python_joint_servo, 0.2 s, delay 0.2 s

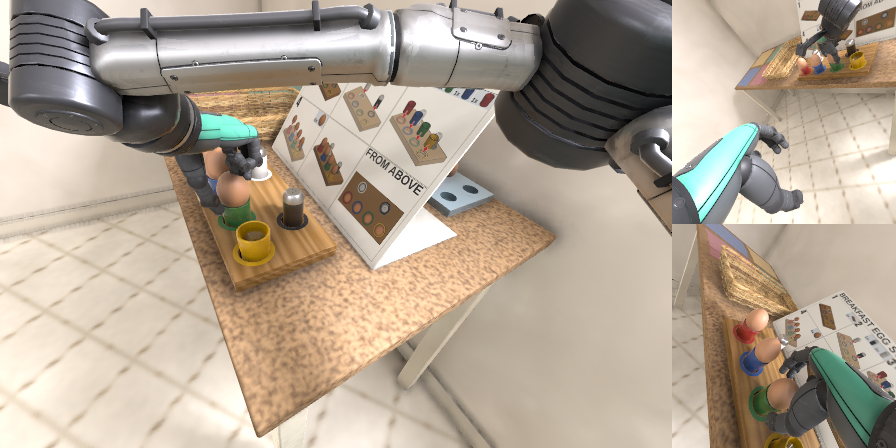R joints 137 10 -103 92 70 -100 104, 598 -2 882, 12 -18 -98, 86 -47 19, 58, tips 15 10 124, 24 83 125, 6 83 125, -10 41 64, -22 40 57. L joints 136 104 -69 125 109 -92 7, 392 368 988, 1 -1 -100, -94 34 -1, 62, tips 15 -8 124, 24 -85 126, 6 -85 125, -10 -41 66, -22 -39 59. Torso joints 83. Base. Head -18 20. Camera 250 -29 1107, 71 -29 -64, -29 -95 11
right.servo_j([2.383, 0.177, -1.801, 1.612, 1.224, -1.748, 1.809])
right.gripper.move(0.058)
right.move_thumb(0.015, 0.010, 0.124)
right.move_index(0.024, 0.083, 0.125)
right.move_middle(0.006, 0.083, 0.125)
right.move_ring(-0.010, 0.041, 0.064)
right.move_little(-0.022, 0.040, 0.057)
left.servo_j([2.379, 1.816, -1.211, 2.174, 1.909, -1.608, 0.114])
left.gripper.move(0.062)
left.move_thumb(0.015, -0.008, 0.124)
left.move_index(0.024, -0.085, 0.126)
left.move_middle(0.006, -0.085, 0.125)
left.move_ring(-0.010, -0.041, 0.066)
left.move_little(-0.022, -0.039, 0.059)
torso.move(0.083)
base.move(0.000, 0.000, 0.000)
head.move(-0.314, 0.351)

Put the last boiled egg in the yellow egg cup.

right.servo_j([2.398, 0.181, -1.784, 1.603, 1.234, -1.760, 1.788])
right.gripper.move(0.062)
right.move_thumb(0.015, 0.008, 0.124)
right.move_index(0.024, 0.085, 0.125)
right.move_middle(0.006, 0.085, 0.125)
right.move_ring(-0.010, 0.040, 0.066)
right.move_little(-0.021, 0.039, 0.060)
left.move_index(0.024, -0.085, 0.125)
left.move_little(-0.021, -0.039, 0.059)
